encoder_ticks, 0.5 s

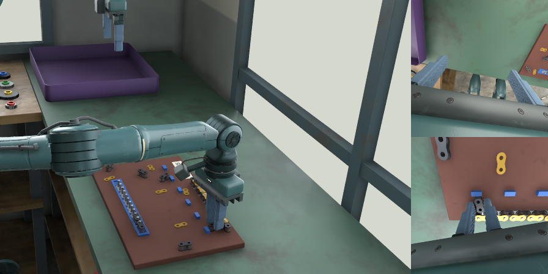R joints 111 40 -122 58 -67 84 0, 581 -373 35, 0 0 -100, -21 98 0, 17. L joints 140 23 -127 64 -45 100 -150, 507 202 267, 0 0 -100, 0 -100 0, 110. Torso joints 266. Base. Camera 127 -1281 727, 38 82 -44, 92 -39 7
3308,2505,660,2707,1285,3003,2044,17,3642,2309,602,2775,1539,3188,339,110,266,0,0,2048

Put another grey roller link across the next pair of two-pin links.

3316,2504,663,2705,1285,3013,2043,0,3643,2309,602,2776,1539,3188,339,110,266,0,0,2048
